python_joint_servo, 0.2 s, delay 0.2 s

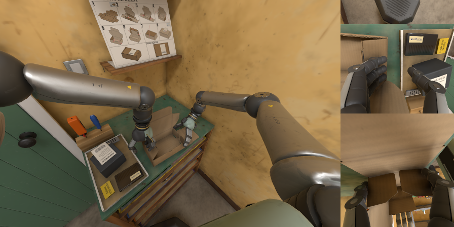R joints 86 39 -111 66 -61 53 -74, 555 -197 873, -29 66 -69, -94 -32 9, 126, tips 0 -73 145, 23 61 148, 0 76 145, -23 82 141. L joints 117 1 -120 97 -69 26 109, 479 24 961, -5 18 -98, -31 93 18, 46, tips 0 33 145, 23 -31 146, 0 -31 146, -23 -31 146. Torso joints 731. Base. Head -16 41. Camera 137 -26 1466, 72 -21 -66, -28 -96 0
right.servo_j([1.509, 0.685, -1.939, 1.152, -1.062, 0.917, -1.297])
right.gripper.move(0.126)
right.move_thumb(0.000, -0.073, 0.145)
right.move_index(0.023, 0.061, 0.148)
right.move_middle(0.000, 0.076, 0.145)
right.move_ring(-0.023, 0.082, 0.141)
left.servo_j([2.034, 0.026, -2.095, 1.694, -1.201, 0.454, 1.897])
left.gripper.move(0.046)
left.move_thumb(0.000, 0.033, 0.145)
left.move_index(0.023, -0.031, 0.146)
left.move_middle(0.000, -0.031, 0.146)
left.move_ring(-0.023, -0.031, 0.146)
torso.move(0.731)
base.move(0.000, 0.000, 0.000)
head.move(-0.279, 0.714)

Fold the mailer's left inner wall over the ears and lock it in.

right.servo_j([1.507, 0.687, -1.936, 1.156, -1.058, 0.914, -1.298])
right.gripper.move(0.117)
right.move_thumb(0.000, -0.064, 0.148)
right.move_index(0.023, 0.060, 0.148)
right.move_middle(0.000, 0.063, 0.148)
right.move_ring(-0.023, 0.078, 0.144)
left.servo_j([1.970, 0.215, -2.047, 1.862, -1.019, 0.197, 1.946])
left.gripper.move(0.051)
left.move_thumb(0.000, 0.034, 0.145)
left.move_index(0.023, -0.036, 0.147)
left.move_middle(0.000, -0.034, 0.147)
left.move_ring(-0.023, -0.035, 0.146)
